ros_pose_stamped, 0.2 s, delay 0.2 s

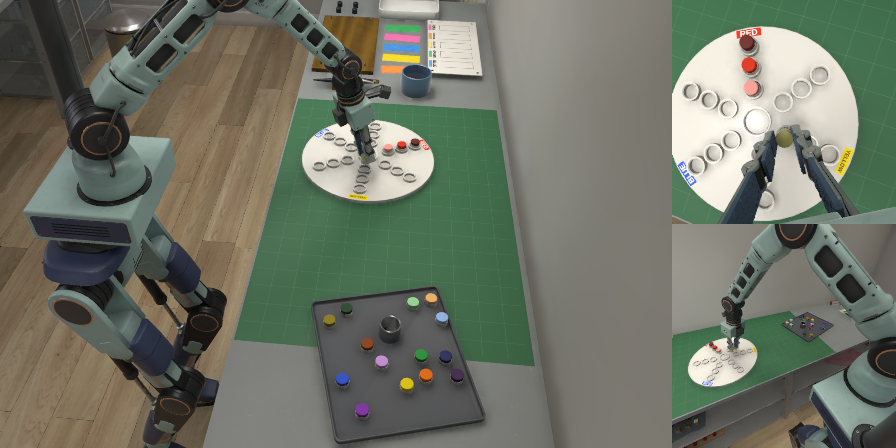R 531 343 893, 21 15 -97, 56 -83 -1, 24. Base. Camera 585 -940 1867, -7 72 -69, 99 10 0
pose: {position: {x: 0.5313, y: 0.3431, z: 0.8935}, orientation: {x: -0.949, y: -0.288, z: -0.121, w: 0.041}}
gripper: {position: 0.0243}
base: {forward: 0.0000, left: 0.0000, turn_left: 0.000}

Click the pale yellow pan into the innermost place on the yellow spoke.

pose: {position: {x: 0.5304, y: 0.3421, z: 0.8749}, orientation: {x: -0.949, y: -0.288, z: -0.121, w: 0.041}}
gripper: {position: 0.0147}
base: {forward: 0.0000, left: -0.0001, turn_left: 0.000}
